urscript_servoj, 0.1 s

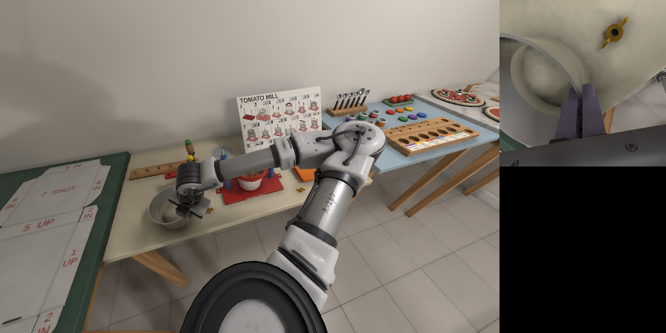R joints 40 105 -93 142 -94 60 -56, 523 222 55, 11 31 -95, -31 -89 -33, 3. Torso joints 534. Camera 250 4 568, 70 4 -71, 5 -100 0
servoj([0.6984, 1.8351, -1.6221, 2.4790, -1.6388, 1.0531, -0.9796])
rq_move(249)
set_torso([0.534])

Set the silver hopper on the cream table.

servoj([0.6984, 1.8324, -1.6280, 2.4798, -1.6436, 1.0509, -0.9791])
rq_move(200)
